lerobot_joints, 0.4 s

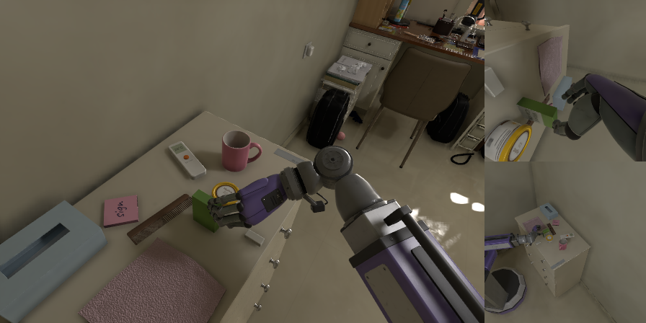R joints 78 99 27 61 -82 -143, 341 -520 113, 59 -58 -57, 70 71 0, 46, tips 15 17 122, 21 78 123, 4 78 123, -12 78 120, -28 81 106. Torso joints 607. Camera 426 -178 602, -21 -68 -70, -97 21 9
{"j1.pos": 78.3, "j2.pos": 99.3, "j3.pos": 26.5, "j4.pos": 61.1, "j5.pos": -82.2, "j6.pos": -142.9, "grip.pos": 49, "thumb_x.pos": 14.8, "thumb_y.pos": 17.1, "thumb_z.pos": 121.9, "index_x.pos": 21.2, "index_y.pos": 77.9, "index_z.pos": 123.1, "middle_x.pos": 4.1, "middle_y.pos": 78.0, "middle_z.pos": 122.8, "ring_x.pos": -12.4, "ring_y.pos": 78.5, "ring_z.pos": 119.8, "little_x.pos": -27.8, "little_y.pos": 80.6, "little_z.pos": 106.4, "t1.pos": 607.5}

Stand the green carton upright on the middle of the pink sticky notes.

{"j1.pos": 75.9, "j2.pos": 95.6, "j3.pos": 55.3, "j4.pos": 61.1, "j5.pos": -77.9, "j6.pos": -144.7, "grip.pos": 49, "thumb_x.pos": 14.6, "thumb_y.pos": 17.0, "thumb_z.pos": 121.9, "index_x.pos": 21.2, "index_y.pos": 77.9, "index_z.pos": 123.1, "middle_x.pos": 4.1, "middle_y.pos": 77.7, "middle_z.pos": 122.8, "ring_x.pos": -12.4, "ring_y.pos": 78.3, "ring_z.pos": 119.8, "little_x.pos": -27.7, "little_y.pos": 80.4, "little_z.pos": 106.5, "t1.pos": 607.5}
